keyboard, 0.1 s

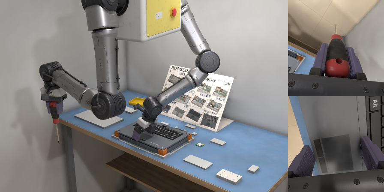R -16 779 1588, -28 93 24, 67 0 75, 89. L -390 582 1429, 0 100 -1, -97 0 26, 31. Base. Camera 829, 0 34 94, 100 1 0

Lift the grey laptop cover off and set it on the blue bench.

R> d1 s1 x9 L> x9
